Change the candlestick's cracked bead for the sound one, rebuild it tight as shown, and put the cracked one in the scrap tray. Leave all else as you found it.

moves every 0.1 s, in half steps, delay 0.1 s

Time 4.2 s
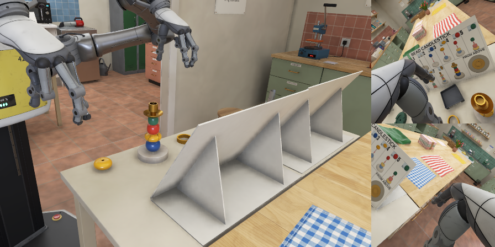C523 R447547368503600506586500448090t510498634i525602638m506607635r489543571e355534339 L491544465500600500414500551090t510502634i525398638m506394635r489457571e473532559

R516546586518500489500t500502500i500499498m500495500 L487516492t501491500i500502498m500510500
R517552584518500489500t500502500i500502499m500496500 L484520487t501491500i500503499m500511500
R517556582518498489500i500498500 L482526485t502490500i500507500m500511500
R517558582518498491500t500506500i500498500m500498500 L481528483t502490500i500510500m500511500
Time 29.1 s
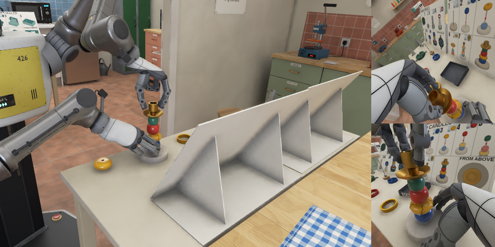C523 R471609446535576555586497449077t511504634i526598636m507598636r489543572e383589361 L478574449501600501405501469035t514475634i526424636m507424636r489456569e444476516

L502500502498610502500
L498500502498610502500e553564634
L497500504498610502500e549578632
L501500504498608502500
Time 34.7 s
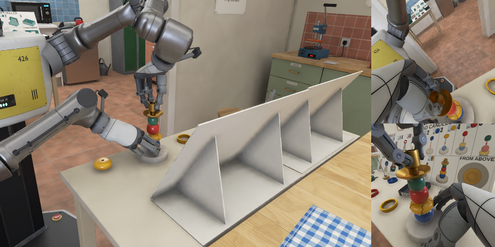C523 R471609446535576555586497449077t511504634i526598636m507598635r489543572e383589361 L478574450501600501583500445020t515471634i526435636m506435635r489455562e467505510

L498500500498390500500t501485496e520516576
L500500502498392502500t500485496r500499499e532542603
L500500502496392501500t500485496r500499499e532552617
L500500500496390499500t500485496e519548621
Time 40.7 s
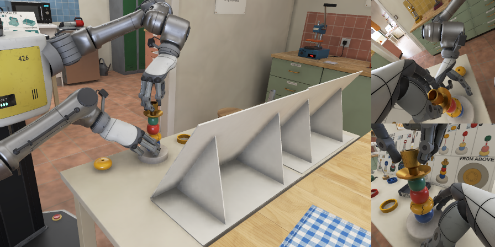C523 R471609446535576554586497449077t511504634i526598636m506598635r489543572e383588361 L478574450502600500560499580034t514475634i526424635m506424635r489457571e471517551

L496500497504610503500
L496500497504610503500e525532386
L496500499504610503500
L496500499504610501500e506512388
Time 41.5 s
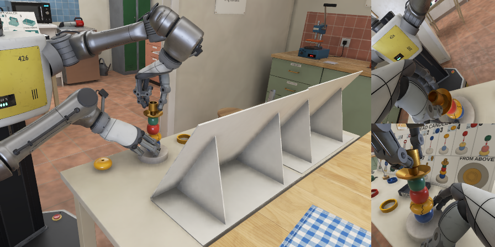C523 R471609446535576554586497449077t511504634i526598636m507598635r489543572e383588361 L478574450500600498582499443034t514475634i526424635m506424635r489457571e476524517

L498496502505610497500e458424448
R498512502 L497496504505610497500e470450471
L498498502502602498500e476458486
L500500502502564498500e483470493
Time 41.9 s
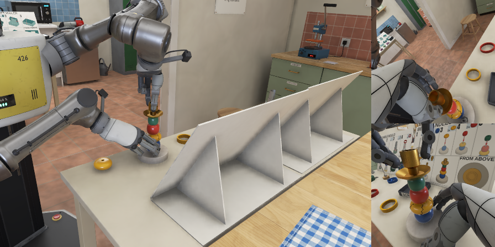C523 R471609446535576555586497449078t511504634i526598636m507598635r489543572e383588361 L478574450500600499515499401034t514475634i526424635m506424635r489457571e468509507

L500498502502524498500
hold
R498514502
Lt500499500i500502500m500501500
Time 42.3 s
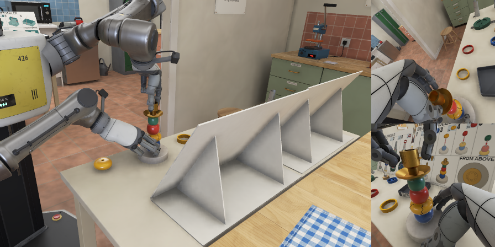C523 R471609446535576555586497449077t511504634i526598636m507598635r489543572e383589361 L478574450500600500496500400034t514475634i526424635m506424635r489457571e466505507

L499498504t501496500i500505500m500504500
L501498504500498500500m500504500
L501500504t501496500i500505500m500504500
R498512502 L500500502500498500500t500501500i500505500m500504500
L500500502500496498500i500505500m500504500
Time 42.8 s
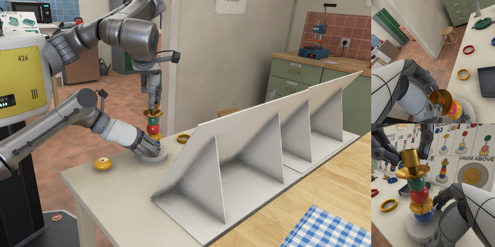C523 R471609446535576555586497449077t511504634i526598636m507598635r489543572e383589361 L478574450500600500497500400026t515472634i526430635m506429635r489457571e466505507

Li500505500m500504500
L498498502500498500500i500505500m500504500
L498498502500498502500i500501500m500504500
L500500500500496500500i500500499m500505500
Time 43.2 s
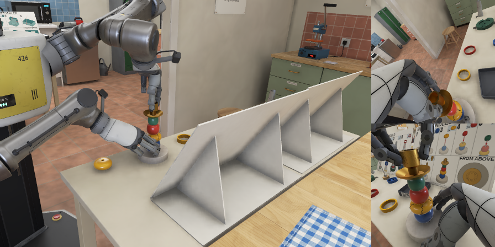C523 R471609446535576555586497449077t511504634i526598636m507598635r489543572e383589361 L478574450501600500499500400024t515474634i526434636m506433635r489457571e466505507

Rm496498501 L500500500500496500500t500497500i499503499m501500500
L498500500500494500500t501492499i499506499m500502499r500500499
L498500500500482500500t501487497i499508498m500504497r500500497
L498500500500448500500t501489497i499507498e496502487
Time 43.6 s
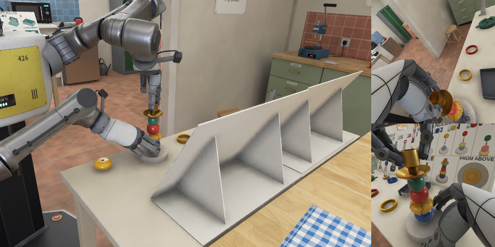C523 R471609446535576555586497449078t511504634i526598636m507598635r489543572e383589361 L478574450501600500504500400022t515473634i526435636m507434636r489457570e466505507

L498500500498412500500t501489498r500500497
L498498500498394500500t501488498i498507498m500504499r500500497e502502500
L500500500500390500500t501487497i498508497m500505498r500500497
L500500500500392500500t501486496i498509497m500506498r500500497e506498527
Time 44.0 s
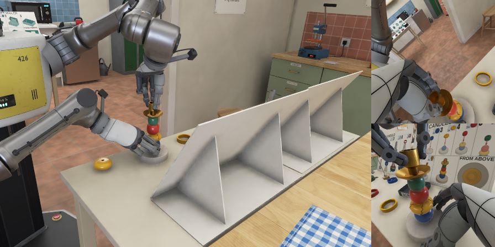C523 R471609446535576555586497449077t511504634i526598636m507598635r489543572e383588361 L478574450501600500563499423021t515472634i526435636m507435635r489457566e466505507

Rm495497501 L500500502498392502500t501486496r500499497
L500500500496390501500t501486497r500499497e522516577
L500500500498390500500t501486497r500499497e532542603
L502500502498390500500t501486497r500499498e530552616
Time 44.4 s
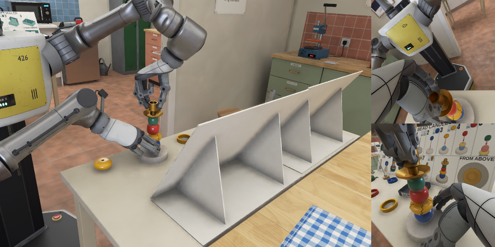C523 R471609446535576555586497449078t511504634i526598636m507598635r489543572e383589361 L477574449501600501600499492020t515472634i526435636m507435635r489456562e470507523

L502500502496390501500t501485497e519548621
L502498502496390501500t501486497r500498499
L502498502496390499500t501486496
L500500502496390499500t501486496e460454581
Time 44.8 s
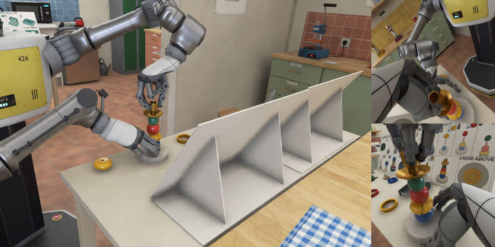C523 R471609446535576555586497449077t511504634i526598636m507598635r489543572e383589361 L478574449501600502574498567020t515471634i526435636m507435635r489454560e469510546

L500500502496392499500t501487496
R498514502 L500500502498404498500t501487496
L500500502498418498500t501487497e442416505
R498516500 L500500500496426497500t501487497
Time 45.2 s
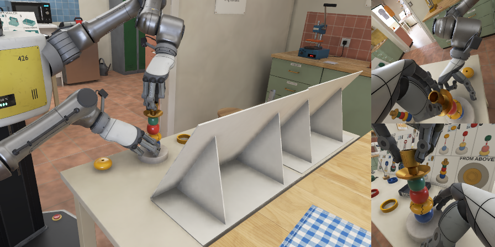C523 R471609446535576555586497449077t511504634i526598636m507598635r489543572e383589361 L478574449500600502509498600020t515471634i526435636m507435635r489453560e458494553

L500498502498432498500t501486497e433408463
L497498504500440498500t501486497e459450477
L495500503500444498500t501486496e499500504
L497502504498436498500t501486496m499506497e530536515
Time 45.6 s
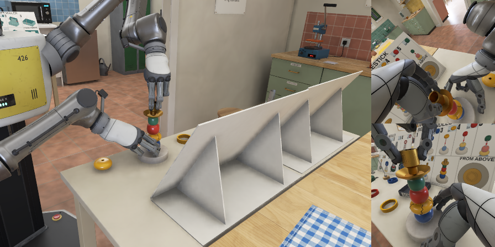C523 R471609446535576555586497449077t511504634i526598636m507597635r489543572e383589361 L479574449500600501461499592020t515471634i526435636m507435635r489453560e450484550

L498500502498416498500t501487497m499507497e544550501
L498498502498398498500t501487497e534528463
R498514502m496499502 L500500502498392498500t501487497
L498500502500390498500t501487497e487462393
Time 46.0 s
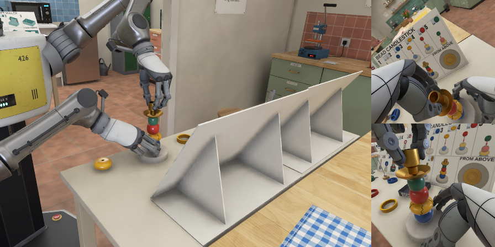C523 R471609446535576554586497449077t511504634i526598636m507597635r489543572e383589361 L479574450500600500418500558020t515471634i526435636m506435635r489453560e456489548

L498498502502390498500t501486497m500505498
L498498502502390498500t501486497e468462373
R498514502 L498498502502392498500t501486497
L498498502502390498500t501486497
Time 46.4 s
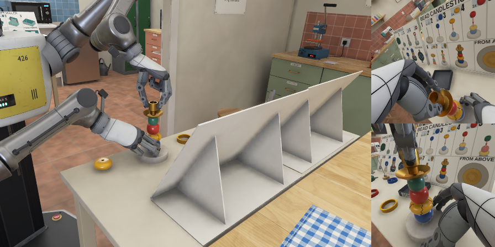C523 R471609446535576554586497449077t511504634i526598636m507597636r489543572e383589361 L479574450500600499404500471020t515472634i526436636m507435635r489453560e450481520

Rm495499501 L498498502502390500500t501486497i498508498e477502393
L496498501502390500500t501485496e472504400
L496496501502392500500t501485496
L496496501502392500500t500485496e479516418
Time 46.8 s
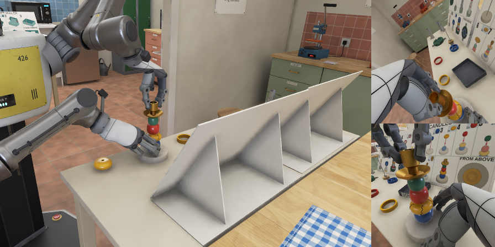C523 R471609446535576554586497449077t511504634i526598636m507597636r489543572e383589361 L479574450500600499447499415020t515472634i526436636m507435635r489453560e446480504

L497498504504390503500t500486497e441504389
Rm495500501 L496496499502408500500t500486497i499509497e422502384
L497494495500450498500t500485496i499508497e451508429
Lt500486496
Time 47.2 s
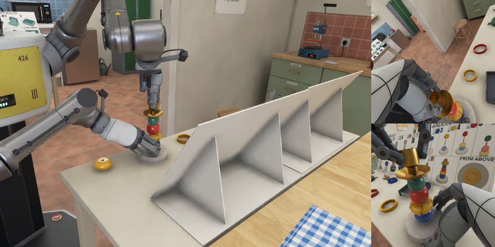C523 R471609446535576555586497449077t511504634i526598636m507597635r489543572e383589361 L478573450500600500521500402020t515472634i526436636m507435635r489453560e435481485

Lt500486496
Lt500490498i498507498m500504499
R498510500t500498500i500502500m496502501 L500494500t500491498i498506498
R496500497m496503501 L500482502t500491498
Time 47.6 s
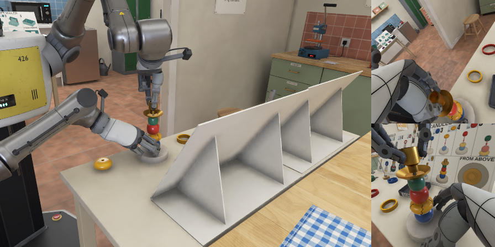C523 R471609446535576555586497449077t511504634i526598636m507598635r489543572e383589361 L478573450501600500527500404020t515471634i527435636m507435635r489453560e433481482

R495490491501500506500 L503470505t500490498m500504498
R491488482494500509500m496503500 L510462512t500490498e513494518
R486478473488500510500m499502500 L524460524t500489497e525498531
R488454474480500513500m503500499 L549470545t500487497i499507498m500504498e547508546
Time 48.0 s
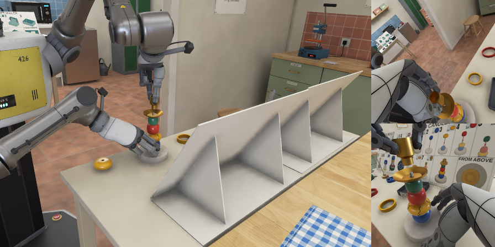C523 R470607444532578553586499449081t511503634i526600636m503601636r489543572e383586359 L479568451501600500527500404021t515472634i526435636m507435635r489453560e433480485

R493430481475502514500m504499500 L567480560t500486497i499508498m500505498e556516552
R500416490471502516500 L574486567t500486496i498508497e562522557
R504412499469500517500m501500500 L574486565t500486496e556526552
R507408507469500517500 L574484565t500486496i498508497
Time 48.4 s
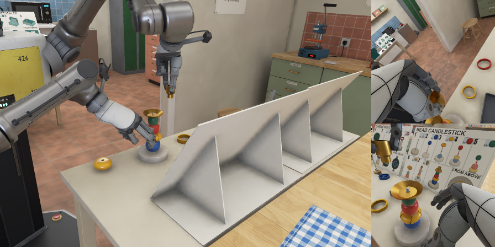C523 R468595438525588539586499448082t511502634i526600636m506600636r489543572e389569359 L492563462500600500527500404020t515471634i527435636m507435635r489453560e443481497

R512408514469500517500 L573484563t500486496
R518412523469500517500 L573484563t500486497
R525430534471500518500 L571484562t500486497
R533462548473500516500e553442588 L568486558t500486497
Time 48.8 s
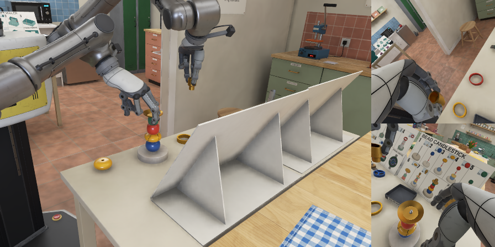C523 R471576440513597518586498449082t511502634i526600636m506601636r489543572e400546370 L509559475500600500527500404020t515471634i526435636m507435635r489453560e451485506

R532490550476500512500e547470585 L557488548t500486496
R524508538483500507500 L541490535t500486496e527528508
R513510520489500504500 L523492520t500486496e523526510
R503506507 Lt500486497e516518503
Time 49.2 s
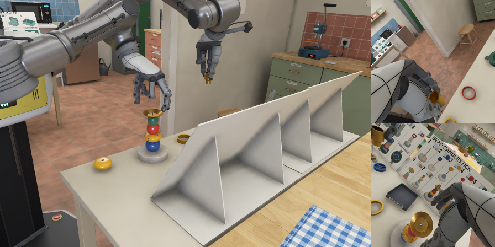C523 R478573449503600501586498449082t511502634i526600636m506601636r489543572e410537387 L522557486500600500527500404020t515471634i526435636m507435635r489453560e457490510

L496496499t500486497
R494498499500500498500 Lt500486497
Lt500486496
Lt500486496
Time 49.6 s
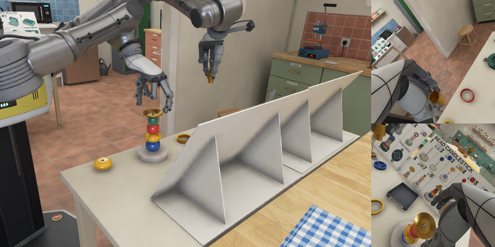C523 R478574449502600499586498449082t511502634i526600636m506601636r489543572e411537389 L523557487501600500527500404020t515471634i526435636m507435635r489453560e458491512

Lt500486496
R498498500 Lt500486496
L494496497t500486497
Lt500486497
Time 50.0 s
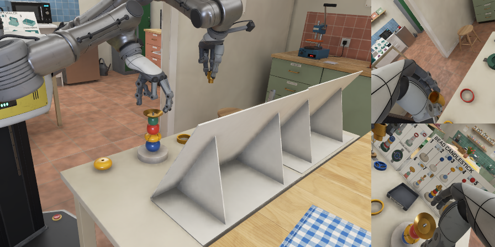C523 R478574450502600499586498449082t511502634i526600636m506601636r489543572e411537389 L524557487501600500527500404020t515471634i526435636m507435635r489453560e458491512

Lt499486497
Lt500486496
Lt500486496
R496506499t501503500i500497500m500496500 Lt500486496
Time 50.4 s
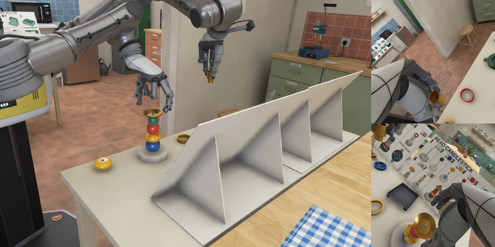C523 R478574450502600499586498449082t511502634i526600636m506601636r489543572e411537389 L523557487501600500527500404020t515471634i526435636m507435635r489453560e458491512

R496516499t501504500 Lt499486496
R498522498i500497500m500495500 Lt499486497
R498524498t501504500i500497500m501495500 Lt499486497
R496518499t501504500i500497500m501495500 Lt499486497
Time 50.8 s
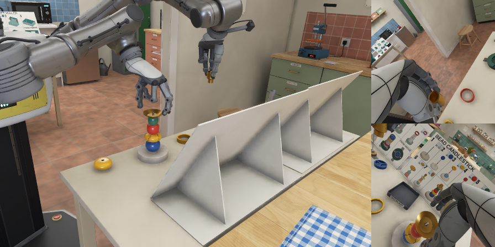C523 R479578449502600499586498449074t511506634i525597636m506596636r489543572e411539388 L523557487501600500527500404020t515471634i526435636m507435635r489453560e458491512

R496510499t501504500i500497500m500495500 Lt499486496
R496504499t501504500i500496500m500495500 Lt499486496
Rt501504500m500495500 Lt499486496
Rt501504500i500496500m500495500 Lt499486496
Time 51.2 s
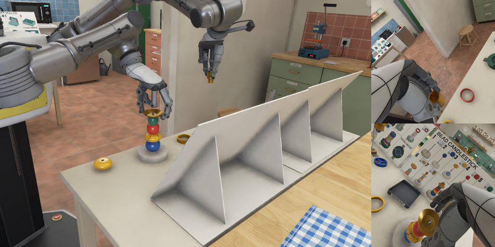C523 R478580449502600499586498449065t512510634i525593636m507590636r489543572e411540388 L523557487501600500527500404020t515471634i526435636m507435635r489453560e458491512

Rt501504500i500496500m500494500 Lt499486497
Rt501504500i500496500m500494500 Lt499486497
Rt500499500i500496500m500494500 Lt499486497
Rt500499500i500495500m500500499 Lt499486496
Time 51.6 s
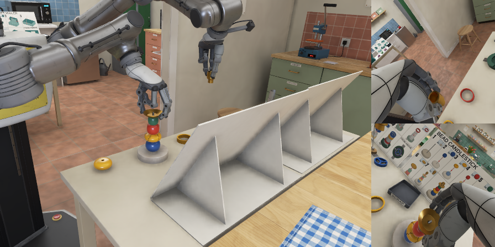C523 R478580449502600499586498449056t513514634i525588636m507584636r489543572e411540388 L523557487501600500527500404020t515471634i526435636m507435635r489453560e458491512

Ri500495500 Lt499486496
Ri500495499 Lt499486496
Rt500501500i500499500 Lt499486496m499506497
Rt500506500i500498500m500497500r500500499 Lt499486497
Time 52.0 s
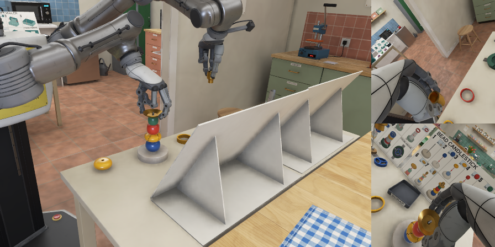C523 R478580449502600499586498449055t512512634i526583635m507584635r489543572e411540388 L523557487501600500527500404020t515471634i526435636m507435635r489453560e458491512

Rt501511499i500496499m500495499r500500497 Lt499486497
R496496499t501513499i499494499m500494499 Lt499486497m500505498
R498494500t500512499i499494499r500500497 Lt499486496
R498484500t501512499i499492499m500494499r500500497 Lt499486496
